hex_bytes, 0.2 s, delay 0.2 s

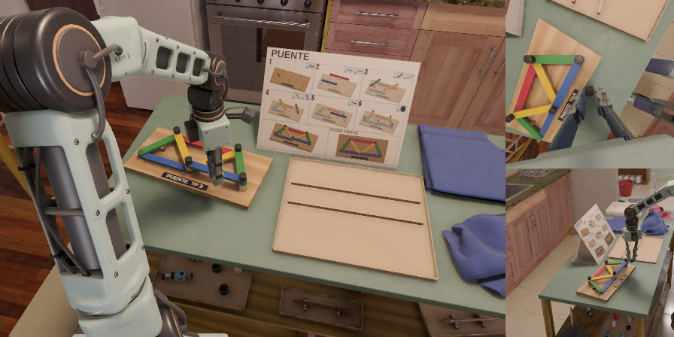R -89 633 588, 0 100 0, 39 0 -92, 18. Base. Camera 748, 0 72 69, 100 0 0

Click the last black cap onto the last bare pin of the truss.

6C25DA8008037F9750FFF800800800
